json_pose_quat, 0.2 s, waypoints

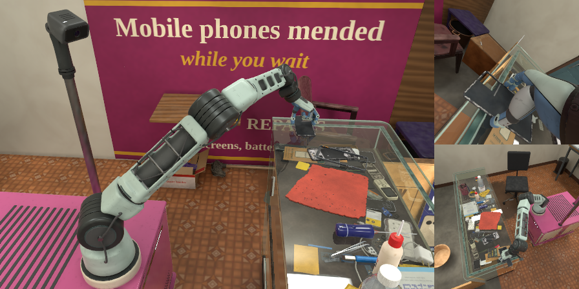R 909 445 12, 1 -1 -100, 100 0 1, 66, tips 12 0 105, 20 79 105, 5 79 105, -9 33 54, -18 33 48. Camera 683 -787 663, -8 84 -53, 100 9 -1
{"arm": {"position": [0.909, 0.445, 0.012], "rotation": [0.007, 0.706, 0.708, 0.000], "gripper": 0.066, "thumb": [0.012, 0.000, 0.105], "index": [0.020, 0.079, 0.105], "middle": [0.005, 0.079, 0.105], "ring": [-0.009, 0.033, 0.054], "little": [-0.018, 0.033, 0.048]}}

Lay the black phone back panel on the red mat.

{"arm": {"position": [0.909, 0.461, 0.011], "rotation": [0.008, 0.706, 0.708, 0.000], "gripper": 0.049, "thumb": [0.013, 0.004, 0.105], "index": [0.020, 0.076, 0.105], "middle": [0.005, 0.077, 0.105], "ring": [-0.009, 0.033, 0.052], "little": [-0.018, 0.033, 0.047]}}
